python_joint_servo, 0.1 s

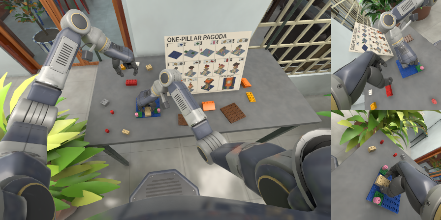R joints -11 31 -13 74 39 -87 -62, 469 41 33, 0 -1 -100, 3 100 -1, 15, tips 15 26 124, 15 66 125, 6 45 63, -10 42 56, -22 42 51. L joints 25 68 -51 64 83 -92 -57, 563 101 202, 0 1 -100, -5 100 1, 23, tips 15 -20 124, 15 -73 126, 6 -43 74, -10 -40 66, -22 -39 59. Torso joints 539. Base. Camera 101 -7 644, 51 -6 -86, -12 -99 0
right.servo_j([-0.186, 0.539, -0.230, 1.288, 0.688, -1.511, -1.076])
right.gripper.move(0.015)
right.move_thumb(0.015, 0.026, 0.124)
right.move_index(0.015, 0.066, 0.125)
right.move_middle(0.006, 0.045, 0.063)
right.move_ring(-0.010, 0.042, 0.056)
right.move_little(-0.022, 0.042, 0.051)
left.servo_j([0.430, 1.185, -0.897, 1.109, 1.446, -1.601, -0.998])
left.gripper.move(0.023)
left.move_thumb(0.015, -0.020, 0.124)
left.move_index(0.015, -0.073, 0.126)
left.move_middle(0.006, -0.043, 0.074)
left.move_ring(-0.010, -0.040, 0.066)
left.move_little(-0.022, -0.039, 0.059)
torso.move(0.539)
base.move(0.000, 0.000, 0.000)

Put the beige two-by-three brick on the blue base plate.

right.servo_j([-0.183, 0.541, -0.229, 1.278, 0.689, -1.510, -1.083])
right.gripper.move(0.001)
right.move_thumb(0.017, 0.051, 0.116)
right.move_index(0.019, 0.041, 0.116)
right.move_ring(-0.010, 0.043, 0.056)
right.move_little(-0.021, 0.041, 0.051)
left.servo_j([0.430, 1.185, -0.896, 1.108, 1.447, -1.601, -0.998])
left.move_thumb(0.015, -0.021, 0.124)
left.move_index(0.015, -0.072, 0.126)
left.move_middle(0.006, -0.044, 0.074)
left.move_little(-0.021, -0.039, 0.059)
